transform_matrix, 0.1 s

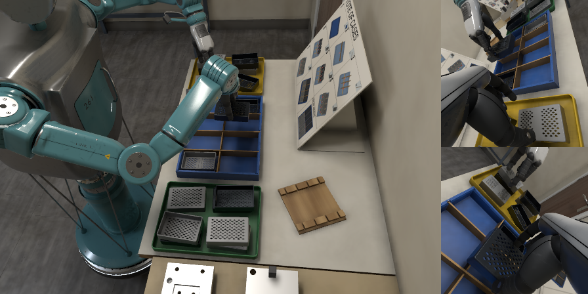R 536 37 102, 11 -4 -99, 2 100 -4, 42, tips 15 6 125, 15 82 125, 6 45 63. L 428 245 95, 0 0 -100, -57 82 0, 37, tips 15 -11 124, 15 -83 125, 6 -44 74. Base. Camera 647 -716 826, -13 63 -76, 99 11 -8
right matrix: -0.994 0.022 0.105 0.536 0.018 0.999 -0.045 0.037 -0.106 -0.043 -0.993 0.102; gripper: 0.042; thumb: 0.015 0.006 0.125; index: 0.015 0.082 0.125; middle: 0.006 0.045 0.063
left matrix: -0.823 -0.568 0.003 0.428 -0.568 0.823 -0.002 0.245 -0.001 -0.004 -1.000 0.095; gripper: 0.037; thumb: 0.015 -0.011 0.124; index: 0.015 -0.083 0.125; middle: 0.006 -0.044 0.074
base: 0.000 0.000 0.000

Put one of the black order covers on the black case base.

right matrix: -0.993 0.010 0.114 0.555 0.005 0.999 -0.045 0.084 -0.115 -0.044 -0.992 0.098; gripper: 0.027; thumb: 0.015 0.018 0.124; index: 0.015 0.072 0.125; middle: 0.006 0.044 0.063
left matrix: -0.823 -0.569 0.002 0.428 -0.569 0.823 -0.003 0.245 0.000 -0.004 -1.000 0.095
